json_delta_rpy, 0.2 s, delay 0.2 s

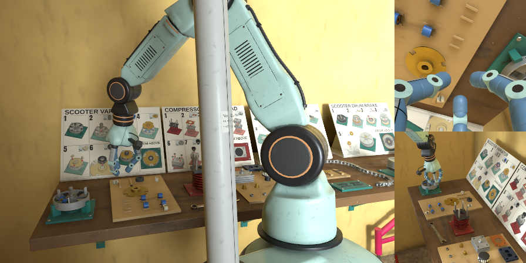R 406 278 124, 19 5 -98, 21 97 9, 26, tips 0 -21 147, 18 11 147, -18 10 146. Base. Camera -444 421 411, 88 -42 -20, -43 -90 1

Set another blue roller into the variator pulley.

{"arm": {"position": {"x": -2.4, "y": -21.6, "z": -22.8}, "rotation": {"roll": 0.7, "pitch": -0.6, "yaw": -7.1}}}
